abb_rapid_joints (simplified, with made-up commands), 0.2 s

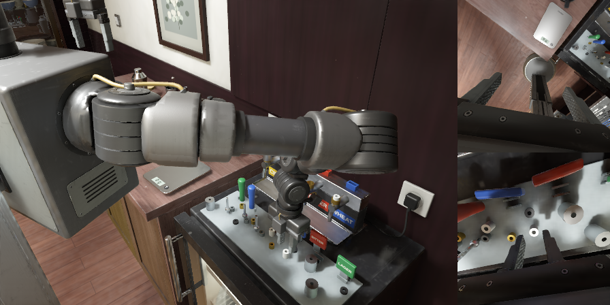R joints 77 58 -118 107 -54 -17 -22, 390 -409 60, 0 0 -100, -38 -92 0, 32. L joints 169 15 -145 122 -32 53 -172, 384 187 560, 0 0 -100, 0 -100 0, 110. Torso joints 943. Base. Camera -228 -616 766, 72 45 -53, 50 -86 -4
T_ROB_R: MoveAbsJ [76.8,58.2,-118.1,107.3,-53.7,-17.5,-22.4], v10, fine, tool0;
T_ROB_R: g_MoveTo 32.1;
T_ROB_L: MoveAbsJ [169.3,14.9,-144.5,122.1,-31.6,53.4,-172.2], v10, fine, tool0;
T_ROB_L: g_MoveTo 110.0;
Set_torso [943.1];
Set_base [0.0,0.0,0.0];

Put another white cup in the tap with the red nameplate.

T_ROB_R: MoveAbsJ [74.6,57.3,-118.1,105.1,-51.5,-17.8,-23.8], v80, fine, tool0;
